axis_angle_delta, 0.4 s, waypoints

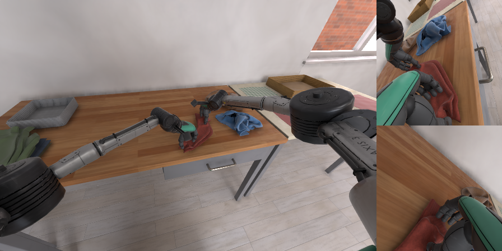R 735 -277 829, 8 -1 -100, 99 -8 9, 49, tips 15 15 125, 21 79 125, 4 79 125, -13 80 122, -28 81 110. L 568 -142 830, 4 -3 -100, -49 87 -4, 49, tips 14 -15 125, 21 -79 126, 4 -79 125, -13 -79 122, -28 -82 110. Base. Head -14 32. Camera 150 -22 1290, 74 -21 -64, -24 -97 4

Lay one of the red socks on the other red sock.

right position: 0.0 -0.2 0.6; rotation: -0.98 0.22 -0.01 0.5; gripper: 5.0; thumb: 0.0 -0.1 0.0; index: 0.0 0.0 0.0; middle: 0.0 0.0 0.0; ring: 0.0 0.0 0.0; little: 0.0 0.0 0.0
left position: 0.0 0.1 0.3; rotation: -0.97 0.24 0.00 0.5; gripper: 5.0; thumb: 0.0 0.0 0.0; index: 0.0 0.0 0.0; middle: 0.0 0.0 0.0; ring: 0.0 0.0 0.0; little: 0.0 0.0 0.0
base: 0.0 0.0 0.0
head: -0.3 0.8
